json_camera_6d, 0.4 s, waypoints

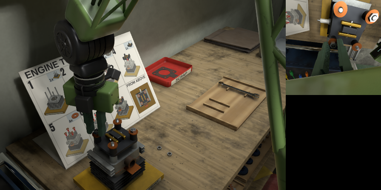R -111 93 677, 1 84 54, 95 16 -27, 19. Base. Camera 614, -1 -84 -54
{"arm": {"position": [-0.111, 0.093, 0.677], "rotation": [0.314, -0.514, 0.798, 0.949, 0.161, -0.270], "gripper": 0.019}, "base": [0.000, 0.000, 0.000]}

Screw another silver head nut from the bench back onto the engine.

{"arm": {"position": [-0.111, 0.093, 0.677], "rotation": [-0.328, -0.507, 0.797, 0.945, -0.184, 0.272], "gripper": 0.019}, "base": [0.000, 0.000, 0.000]}
